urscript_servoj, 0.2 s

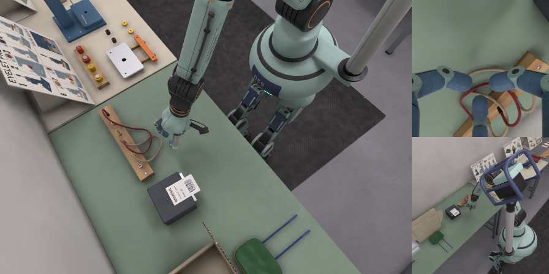R joints 2 27 120 -27 5 28, 488 -27 75, 35 -5 -93, 93 -5 36, 21, tips 0 -18 132, 16 10 133, -16 9 133. Torso joints 276. Base. Camera 602 326 856, -24 -33 -91, -76 65 -4
servoj([0.0331, 0.4731, 2.0979, -0.4724, 0.0800, 0.4909])
rq_move(217)
set_thumb([0.000, -0.018, 0.132])
set_index([0.016, 0.010, 0.133])
set_middle([-0.016, 0.009, 0.133])
set_torso([0.276])
set_base([0.000, 0.000, 0.0000])

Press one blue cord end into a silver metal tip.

servoj([-0.0850, 0.4726, 2.0804, -0.4048, 0.1821, 0.5122])
rq_move(216)
set_index([0.017, 0.010, 0.133])
set_base([0.000, 0.000, 0.0001])
